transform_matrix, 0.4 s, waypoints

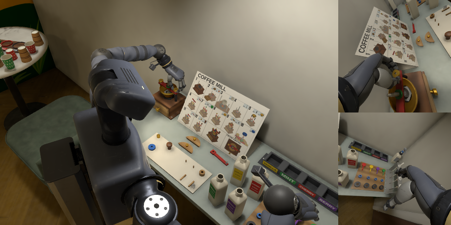R 440 -329 1141, 0 0 -100, 100 0 0, 96, tips 15 -12 123, 21 106 124, 4 106 125, -13 107 122, -28 104 102. L 478 528 968, -1 0 -100, -64 77 1, 19, tips 15 -31 124, 24 -64 125, 7 -65 125, -10 -43 56, -22 -42 51. Base. Camera -23 -544 1939, 28 66 -70, 91 -41 -1
right matrix: 0.000 1.000 0.000 0.440 1.000 0.000 0.001 -0.329 0.001 0.000 -1.000 1.141; gripper: 0.096; thumb: 0.015 -0.012 0.123; index: 0.021 0.106 0.124; middle: 0.004 0.106 0.125; ring: -0.013 0.107 0.122; little: -0.028 0.104 0.102
left matrix: -0.765 -0.643 -0.006 0.478 -0.643 0.765 0.003 0.528 0.003 0.007 -1.000 0.968; gripper: 0.019; thumb: 0.015 -0.031 0.124; index: 0.024 -0.064 0.125; middle: 0.007 -0.065 0.125; ring: -0.010 -0.043 0.056; little: -0.022 -0.042 0.051
base: 0.000 0.000 0.000

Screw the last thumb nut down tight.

right matrix: 0.001 1.000 -0.001 0.440 1.000 -0.001 0.001 -0.329 0.001 -0.001 -1.000 1.139
left matrix: -0.987 0.161 0.002 0.481 0.161 0.987 0.004 0.529 -0.001 0.004 -1.000 0.968; gripper: 0.003; thumb: 0.014 -0.039 0.121; index: 0.023 -0.059 0.124; middle: 0.006 -0.059 0.123; ring: -0.011 -0.042 0.056; little: -0.021 -0.041 0.051
